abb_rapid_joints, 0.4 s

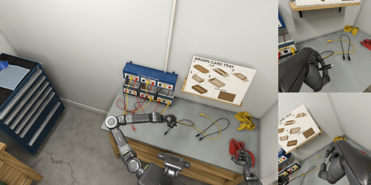R joints 147 89 -97 124 -77 55 -93, 424 -262 371, 31 85 -42, 94 -35 -1, 9, tips 17 29 106, 18 64 108, 6 43 74, -10 40 66, -22 39 59. L joints 119 66 -99 120 86 -49 76, 488 155 180, -1 -60 -80, -100 -4 5, 1, tips 18 -35 106, 18 -57 107, 6 -45 63, -10 -43 56, -22 -42 51. Torso joints 197. Base. Camera -259 -35 1602, 49 34 -81, 56 -83 -1
T_ROB_R: MoveAbsJ [146.9,89.4,-96.7,123.5,-77.3,54.7,-92.8], vmax, fine, tool0;
T_ROB_R: g_MoveTo 9.5;
T_ROB_R: Set_thumb [17.4,29.5,106.5];
T_ROB_R: Set_index [17.5,64.4,108.0];
T_ROB_R: Set_middle [6.3,43.5,74.1];
T_ROB_R: Set_ring [-10.0,40.0,65.9];
T_ROB_R: Set_little [-21.7,38.7,59.4];
T_ROB_L: MoveAbsJ [119.5,65.7,-98.6,120.4,86.1,-49.5,76.2], vmax, fine, tool0;
T_ROB_L: g_MoveTo 1.0;
T_ROB_L: Set_thumb [18.2,-35.1,106.1];
T_ROB_L: Set_index [18.4,-57.2,107.4];
T_ROB_L: Set_middle [6.5,-45.1,62.8];
T_ROB_L: Set_ring [-10.4,-43.2,55.5];
T_ROB_L: Set_little [-22.0,-41.9,50.6];
Set_torso [196.8];
Set_base [0.0,0.0,0.0];

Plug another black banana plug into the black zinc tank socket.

T_ROB_R: MoveAbsJ [147.0,89.3,-96.6,123.5,-77.2,54.8,-92.7], vmax, fine, tool0;
T_ROB_R: Set_thumb [17.4,29.4,106.5];
T_ROB_R: Set_index [17.7,64.8,107.6];
T_ROB_R: Set_middle [6.2,43.5,74.2];
T_ROB_R: Set_ring [-10.1,39.9,65.8];
T_ROB_R: Set_little [-21.5,38.7,59.4];
T_ROB_L: MoveAbsJ [121.8,64.1,-101.0,123.0,67.1,-63.6,108.5], vmax, fine, tool0;
T_ROB_L: g_MoveTo 0.0;
T_ROB_L: Set_thumb [19.3,-42.1,103.1];
T_ROB_L: Set_index [19.5,-50.1,103.4];
T_ROB_L: Set_middle [6.5,-44.9,63.4];
T_ROB_L: Set_ring [-10.6,-43.5,55.3];
T_ROB_L: Set_little [-21.2,-41.0,51.2];
